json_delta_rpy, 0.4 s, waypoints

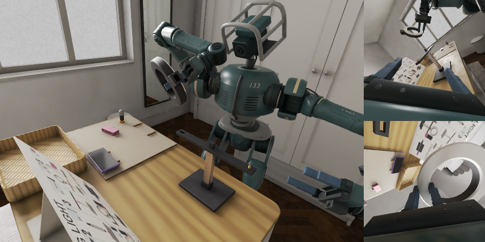R 486 -132 1124, 76 -44 -47, 65 51 57, 26. L 483 300 965, 9 -98 16, -59 -18 -79, 110. Base. Camera 1015 248 1334, -76 -46 -45, -54 84 4

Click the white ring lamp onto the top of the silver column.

{"right": {"position": {"x": -4.3, "y": 41.6, "z": 25.7}, "rotation": {"roll": -25.1, "pitch": 8.3, "yaw": 14.1}, "grip": 0.12}, "left": {"position": {"x": -0.1, "y": 0.5, "z": 0.2}}, "base": {"forward": -0.6, "left": -0.3, "turn_left": 0.0}}
